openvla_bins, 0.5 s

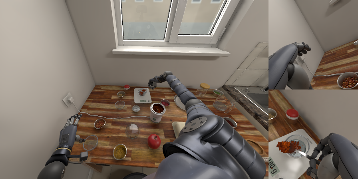R 156 -12 872, -23 81 55, -48 -58 66, 0, tips 18 35 106, 19 54 108, 7 44 68, -10 42 60, -21 40 55. L -303 221 521, -2 14 99, 24 96 -13, 96, tips 15 23 117, 21 -117 117, 4 -117 118, -13 -118 115, -27 -112 97. Base. Head -37 41. Camera 682, 0 -75 -66

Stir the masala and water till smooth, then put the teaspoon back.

129 129 165 137 175 137 0 128 128 128 128 128 128 128 128 128 128 128 128 128 128 128 128 128 128 128 128 128 255 128 128 128 128 128 128 128 128 128 128 128 128 128 128 128 128 128 128 128 128
